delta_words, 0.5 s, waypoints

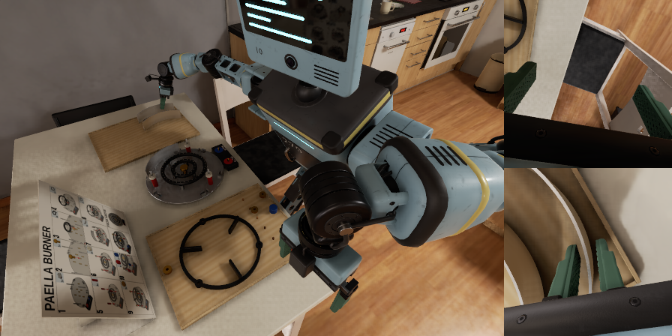R -501 767 1291, -33 94 -9, -29 0 96, 20. L 93 461 206, 0 100 0, 62 0 -79, 110. Base. Camera 815, -1 70 72, 100 1 0

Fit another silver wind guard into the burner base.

R right 0 close 20 L right 0
